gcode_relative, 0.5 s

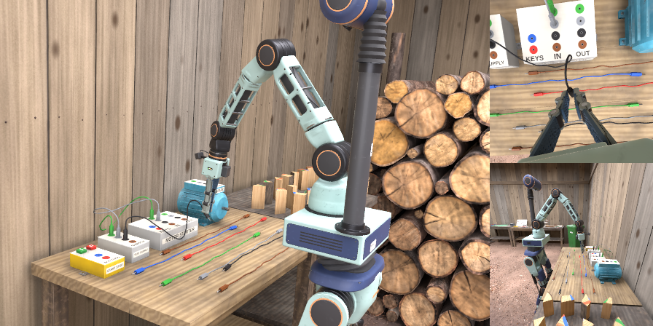R 514 -85 149, 15 2 -99, 17 -99 0, 13. Base. Camera -438 1335 646, 49 -85 -19, -86 -51 6

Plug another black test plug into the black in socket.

G91 G1 X65.7 Y28.1 Z11.0 A3.3 B-17.6 C-10.2 S6.0
